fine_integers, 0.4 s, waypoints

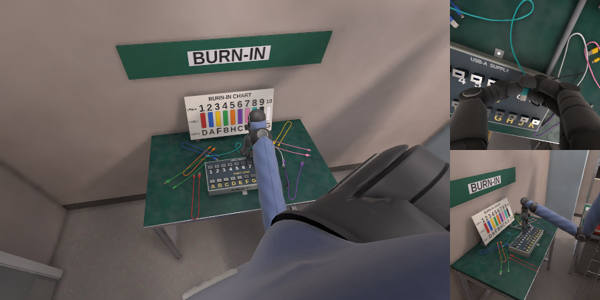R 594 -568 92, 0 -6 -100, -16 -99 6, 0, tips 0 -14 159, 15 -1 158, -15 15 162. Base. Head -35 50. Camera 118 -51 951, 52 -36 -77, -57 -82 0
59381,-56816,9182,30682,-2435,75,0,0,-1429,15903,1517,-135,15775,-1517,1515,16173,0,0,0,-6096,8740

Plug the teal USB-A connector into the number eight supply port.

59337,-56809,10557,30080,-2693,1471,0,0,-631,15447,1517,-330,15656,-1517,532,15688,1,1,-4,-6075,8730
